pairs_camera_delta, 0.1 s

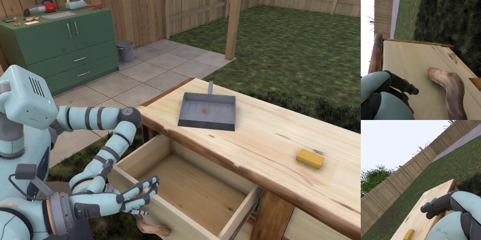R -92 98 470, 43 -47 77, 90 29 -32, 81, tips 13 -10 103, 18 89 104, 3 90 105. L -161 309 889, 33 40 86, -87 -23 44, 61, tips 13 11 103, 13 -89 104, 5 -36 62. Camera 1556, 0 -82 -57

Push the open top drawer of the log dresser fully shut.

R: position x=+0 y=+0 z=+0 rotation rx=-0.1 ry=+0.1 rz=-0.1 | L: position x=+1 y=+0 z=+0 grip=-1 thumb thumb_x=+0 thumb_y=+0 thumb_z=+0 index index_x=+0 index_y=+1 index_z=+0 middle middle_x=+0 middle_y=+0 middle_z=-1
